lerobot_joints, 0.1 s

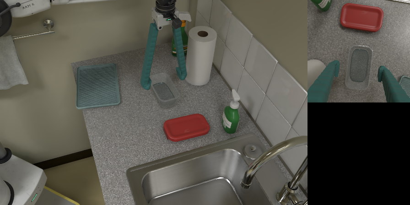R joints -49 21 76 0 83 91, 600 612 99, 0 0 -100, -67 -74 0, 126. Torso joints 175. Camera 980 -234 955, -31 61 -73, 90 45 0
{"j1.pos": -48.7, "j2.pos": 21.2, "j3.pos": 76.0, "j4.pos": -0.2, "j5.pos": 82.6, "j6.pos": 90.7, "grip.pos": 66, "t1.pos": 174.8}

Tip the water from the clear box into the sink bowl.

{"j1.pos": -48.4, "j2.pos": 21.5, "j3.pos": 78.9, "j4.pos": 0.3, "j5.pos": 79.7, "j6.pos": 90.9, "grip.pos": 45, "t1.pos": 174.8}
